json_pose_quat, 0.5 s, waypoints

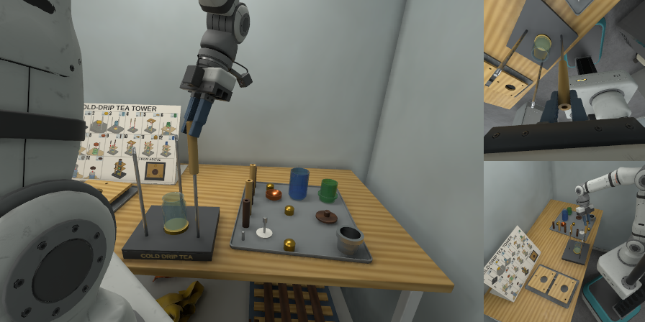R 355 171 292, -44 3 -90, -7 -100 0, 18. Base. Camera 67 -223 414, 69 62 -37, 67 -74 2
{"arm": {"position": [0.355, 0.171, 0.292], "rotation": [0.007, -0.973, 0.033, 0.228], "gripper": 0.018}, "base": [0.000, 0.000, 0.000]}

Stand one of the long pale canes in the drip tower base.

{"arm": {"position": [0.355, 0.171, 0.182], "rotation": [0.007, -0.973, 0.033, 0.227], "gripper": 0.000}}
